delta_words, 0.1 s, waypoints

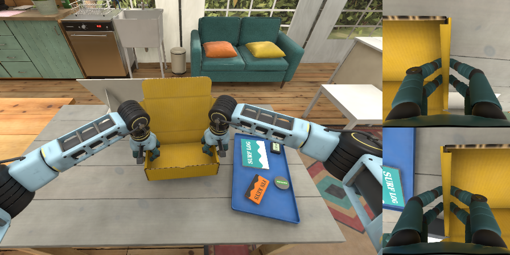R 89 520 394, -1 99 14, -99 0 -10, 3, tips 18 -9 130, 19 10 130, -19 10 131, -19 -9 130. L -156 521 370, -2 99 14, -100 0 -10, 2, tips 18 9 131, 19 -10 131, -19 -10 131, -19 9 130. Base. Head -6 46. Camera 1394, 1 71 70, 100 -1 0

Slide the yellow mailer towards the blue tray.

R down 16 tipaway 0 close 3t500525485i500464474m500463472r500536474 L down 16 near 1 tipaway 0 close 2t500473483i500538472m500537472r500464473 B500499500 E504500
